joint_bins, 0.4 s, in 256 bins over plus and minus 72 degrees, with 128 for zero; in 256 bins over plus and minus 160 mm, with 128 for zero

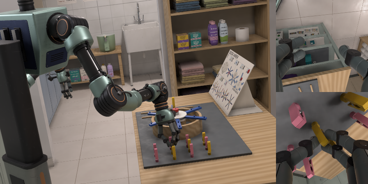R joints -16 36 101 17 -96 92, 299 -484 69, -17 -32 -93, 10 -95 31, 4, tips 0 -12 145, 12 12 147, -12 5 146. L joints -7 14 123 14 -101 -137, 418 278 175, 25 0 -97, 79 58 20, 54, tips 0 36 145, 12 -35 147, -12 -35 146. Torso joints 937. Base. Camera -915 -1379 789, 72 62 -30, 62 -78 -12

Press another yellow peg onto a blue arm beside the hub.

125 143 147 143 119 131 0 128 143 117 128 112 119 128 115 120 128 128 128 128 128 128 111 128 128 128 128 128 128 128 128 128 128 128 128 128
